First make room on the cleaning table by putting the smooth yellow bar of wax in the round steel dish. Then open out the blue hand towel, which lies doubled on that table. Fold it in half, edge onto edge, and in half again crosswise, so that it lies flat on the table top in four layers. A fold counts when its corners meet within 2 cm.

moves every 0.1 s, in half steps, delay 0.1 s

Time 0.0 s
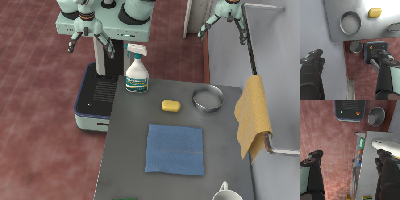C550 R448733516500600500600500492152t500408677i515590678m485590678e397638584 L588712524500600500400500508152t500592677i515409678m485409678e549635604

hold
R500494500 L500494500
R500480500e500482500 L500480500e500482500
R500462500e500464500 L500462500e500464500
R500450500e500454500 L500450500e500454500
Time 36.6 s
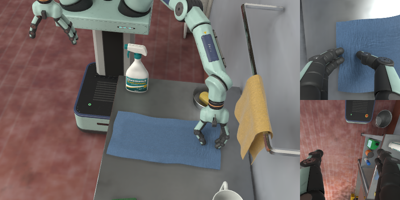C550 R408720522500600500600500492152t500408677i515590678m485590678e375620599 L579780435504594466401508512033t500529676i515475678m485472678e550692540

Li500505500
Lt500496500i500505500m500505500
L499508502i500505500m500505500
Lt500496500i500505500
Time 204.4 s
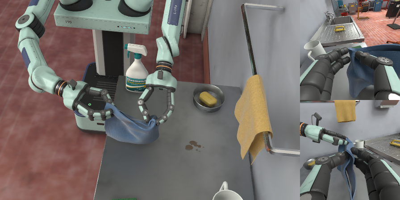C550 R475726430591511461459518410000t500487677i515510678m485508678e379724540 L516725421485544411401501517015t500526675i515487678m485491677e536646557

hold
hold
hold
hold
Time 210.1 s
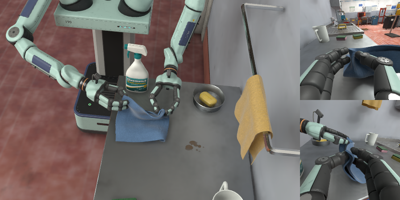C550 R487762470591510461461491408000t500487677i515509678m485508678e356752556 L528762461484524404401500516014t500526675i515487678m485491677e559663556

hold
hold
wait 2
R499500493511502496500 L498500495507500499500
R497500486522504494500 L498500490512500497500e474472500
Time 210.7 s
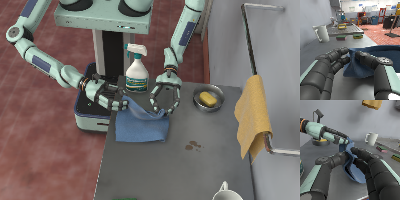C550 R486762470591510461461492408000t500487677i515509678m485508678e356751556 L528762461484525404401500516014t500526675i515487678m485491677e558663556

R495500481531504494500 L496498485519500495500
R494500478534504493500 L497498481522500494500
R494500478536506492500 L498498480525498493500
R494500478538508492500 L497500481527498494500
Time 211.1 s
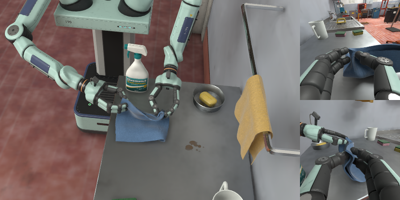C550 R486762465591514461459515410000t500487677i515509678m485508678e357745552 L528762457485538409401501517014t500526675i515487678m485491677e551655557

R494502478537508494500 L493500480527498494500
R494504478537508496500 L495502481525498493500
R496506479536508498500 L496504479525498493500
R494508478536508498500 L496506479527498494500
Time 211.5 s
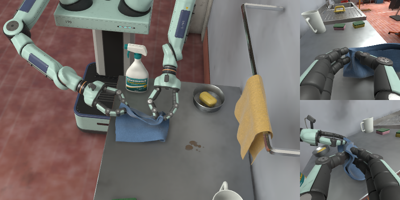C550 R485763461589521460455540420000t500487677i515509678m485508678e359735548 L527763453488554417401502516014t500526675i515487678m485491677e544650557

R496508479538508499500 L494506478527498494500
R496508479537510501500 L495506481524498495500
R497506481533510499500 L496506483521498496500
R497504486527508498500 L497506486517498496500
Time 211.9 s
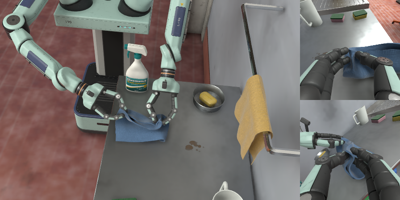C550 R484765456587530462451559436000t500487677i515509678m485509679e362725545 L526765449491568427401503515014t500526675i515487678m485491677e538649555

R498502490517504501500
L499500497503500497500
hold
L500498500500500500500
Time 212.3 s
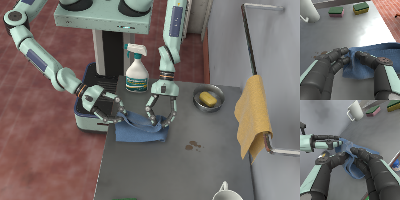C550 R483766455586534463450566444000t500487677i515509678m485509679e364722544 L526766448493572431401504515014t500526675i515487678m485491677e535649554

hold
hold
hold
R501504494511504500500 L500504496505500498500
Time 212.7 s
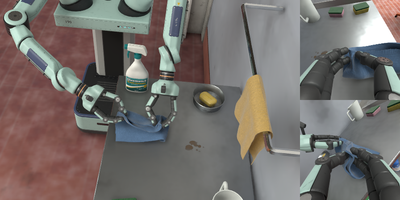C550 R484765455586534463450565443000t500487677i515509678m485509679e364722544 L526766448492572431401504515014t500526675i515487678m485491677e536649554

R499510487522508501500 L499508491512500498500
R499512482530512502500 L497512488517500496500
R500512480533514503500 L497514486521498496500
R501510478535516504500 L496514483524498495500
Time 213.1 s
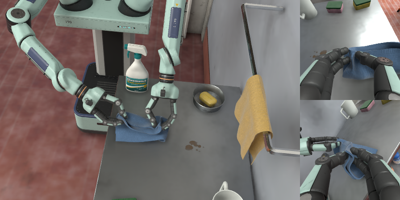C550 R484768452583542464446574461000t500487677i515509678m485509679e369715541 L525768446494580440401504515014t500526675i515487678m485491677e532651551

R501514478535516504500t500514494 L498514484524500495500
R501514478535518504500 L499516487522500494500
R500516480533518503500 L499514487522500494500
R500516480533520503500 L498512488522500494500
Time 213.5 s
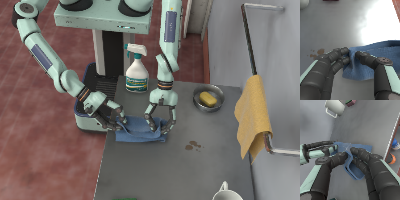C550 R484771447578552466441580487000t500487677i515509678m485509679e379707539 L525772443497588454401505516014t500526675i515487678m485491677e527656546

R500518480533520503500 L498514488521500496500
R502514481530518502500 L499512491519500497500
R500514485523516501500 L499508493514498497500
R499510493514510502500 L500504496510500498500
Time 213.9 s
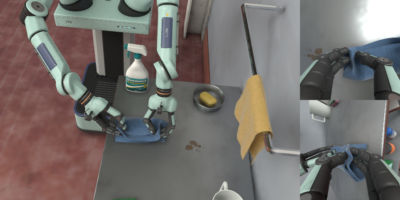C550 R484775444573560468440579512000t500487677i515509678m485509679e389705538 L525774441499594466401505516014t500526675i515487678m485491677e523663541

hold
R500500500
hold
hold
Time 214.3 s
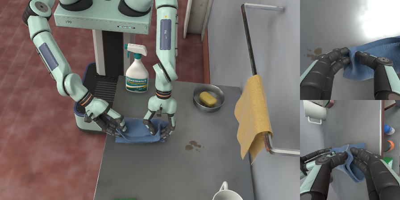C550 R484775443573561469440579515000t500487677i515509678m485509679e391705538 L525774441500595468402505517014t500526675i515487678m485491677e523664541

hold
R500498500t500511495i500493497m500492496
R500494500t500502497i500501498m500500498
R498494499t500492499i500510500m500510499
R499494497t500489500i500513500m500513500
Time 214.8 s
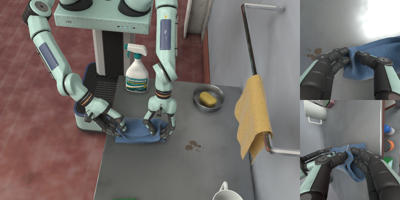C550 R483775443572561469440579514004t500486676i515512678m485512678e391704538 L525774441500595468402505517014t500526675i515487678m485491677e523664541

R499494497t500489500i500513500m500513500
Rt500494500i500507500m500507500
R498494499t500498500
hold
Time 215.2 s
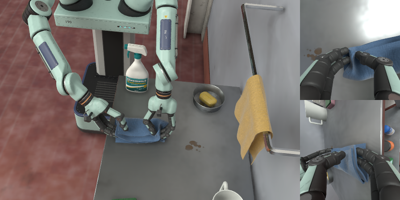C550 R483774443572561469440578515025t500476676i515523678m485523678e391704538 L525774441500595468402505517014t500526675i515487678m485491677e523664541

R494496498501500498500e491510501
R487498499m500499500
R477500497501502494500
R470502498501502494500
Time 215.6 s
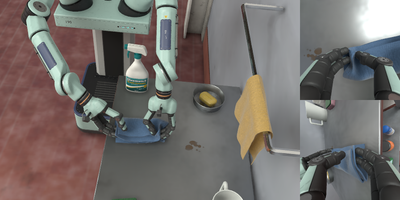C550 R481773442573560468441580515025t500475676i515523678m485523678e388705538 L525774441500595468402505517014t500526675i515487678m485491677e523664541

R466504498501502492500
R466504498502504490500
R461506500499504487500
R453506504498504484500
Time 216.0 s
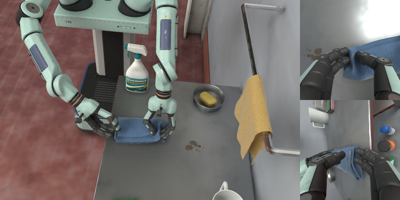C550 R474774442577555467447583517025t500475676i515523678m485522678e379709539 L525774441500595468402505517014t500526675i515487678m485491677e523664541

R445506507497504481500
R441506510496504479500
R441510516495504476500
R441516520493506475500
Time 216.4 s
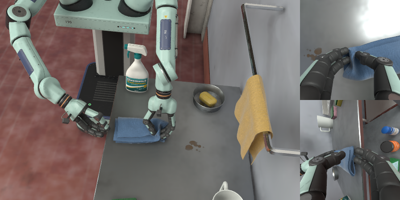C550 R462775444582543463460590516025t500476676i515523678m485522678e363718543 L525774441500595468402505517014t500526675i515487678m485491677e523664541

R441522525492506477500
R444524528490506478500
R448524530490504478500
R454524526492504479500
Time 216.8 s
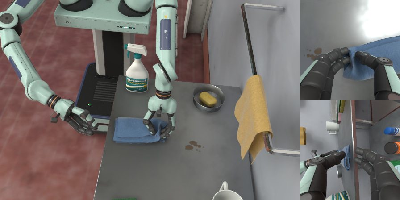C550 R451780449586527457475596512025t500476676i515523678m485522678e348734553 L525774441500595468402505517014t500526675i515487678m485491677e523664541

R470514515495502487500
hold
L500500500
R502502501500500500500
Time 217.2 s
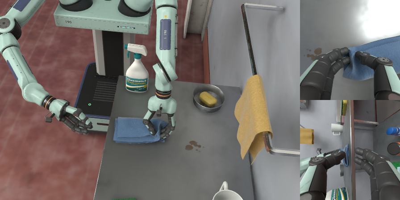C550 R447781451587521456481598509025t500476676i515523678m485522678e345740557 L525774441500595468402505517014t500526675i515487678m485491677e523664541

hold
R497500501t500496500i500504500m500505500 L500500500t500493498i500506497m500503498
R495500502t500493500i500507500m500508500 Lt500502500i500493499m500489501
R492502503t500490500i500510500m500511500 L503502499t500512501i500478500m500475501
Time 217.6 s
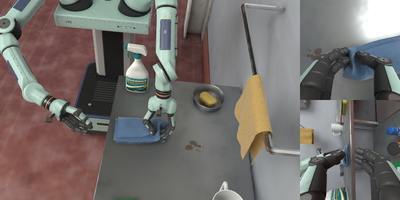C550 R447781451587521455481598509028t500474676i515525678m485524678e345741557 L525774441500595468402505517015t500526676i515487678m485490677e523664541

R492502503t500489500i500511500m500512500 L503502499t500515501i500475500m500475501
R494502504t500488500i500512500m500512500 L503502499t500514501i500477500m500476500
R493502506t500488500i500512500m500512500e494512508 L503502499t500507500i500488500m500487500
R491502505t500488500i500512500m500512500e493512510 L503502499i500496500m500494500
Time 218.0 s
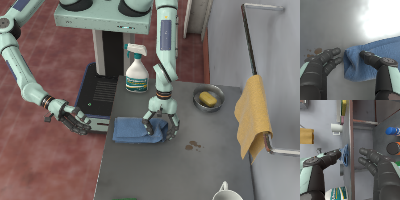C550 R445782452587521455481598509059t500459677i515539678m485540678e344741558 L525775441500595468402505517059t500542677i515460678m485461678e523665540

R491504505t500489500i500512500m500512500e494506508 L503502499
R494502504t500489500i500512500m500512500e496504505 L503504499
R494502504t500489500i500512500m500512500e493500506
R494502504t500491500i500509500e494500504 L502494501
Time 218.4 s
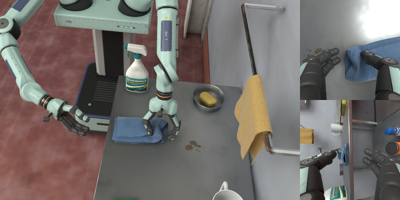C550 R443782453587521455481598509086t500445677i515554678m485554678e342743559 L526776441500595468402505517060t500542676i515459678m485459678e523666540

R491502505e493500506 L500478500
R493502506e493502506 L500466500
R493502506m500501500e493502506 L499462502
R492502503501502498500e493502506 L494456504498498499500
